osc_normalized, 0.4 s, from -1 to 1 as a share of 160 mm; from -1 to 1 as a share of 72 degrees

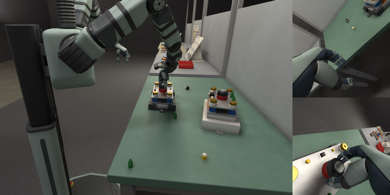R 481 -34 950, 0 0 -100, 15 99 0, 48, tips 12 9 105, 20 70 105, 5 69 106, -8 34 52. L 374 388 1016, 0 0 -100, -94 34 0, 37, tips 12 -15 105, 20 -64 105, 5 -64 105, -8 -34 55. Base. Camera 53 -863 1248, 34 86 -37, 93 -37 1

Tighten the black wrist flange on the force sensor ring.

[0.007, 0.008, 0.003, 0.000, 0.002, 0.362, 0.10, -0.002, 0.039, -0.006, -0.006, -0.017, -0.005, 0.000, -0.017, -0.011, 0.000, -0.001, -0.009, 0.000, 0.007, -0.003, 0.000, 0.000, 0.000, 0.08, 0.000, 0.000, 0.000, 0.000, 0.000, 0.000, 0.000, 0.000, 0.000, 0.000, 0.000, 0.000, 0.000, 0.000, 0.000]
